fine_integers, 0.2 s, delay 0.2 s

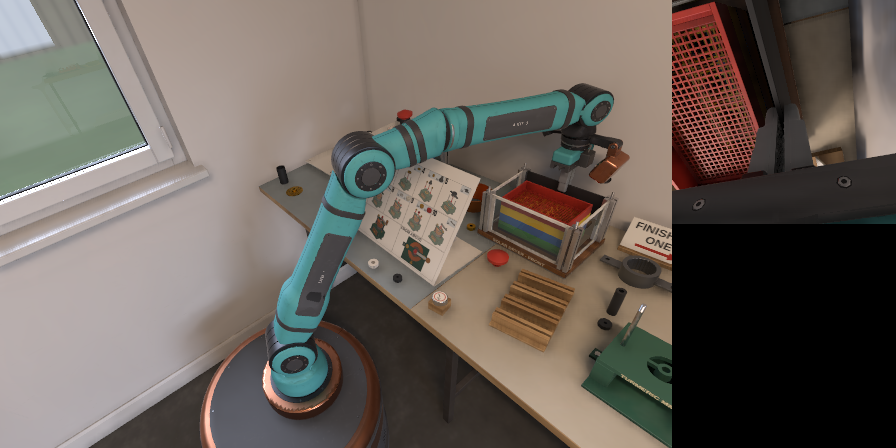R 860 -239 140, 0 0 -100, 100 9 0, 4. Base. Camera -32 -697 754, 33 73 -60, 85 -51 -15
86036,-23914,14004,-21219,-23125,-58,352,0,0,0

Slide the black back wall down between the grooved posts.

86019,-23917,13945,-21215,-23121,-62,1457,-7,-22,1
